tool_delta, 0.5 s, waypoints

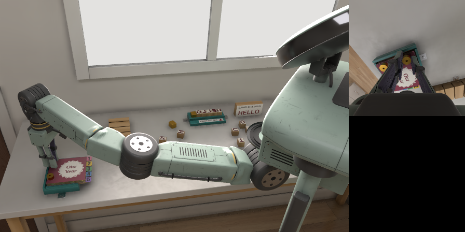R -394 754 789, 0 100 0, 20 0 98, 20. Base. Camera 815, 1 58 81, 100 -2 0

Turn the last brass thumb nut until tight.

R500500500500500428515 B500500500
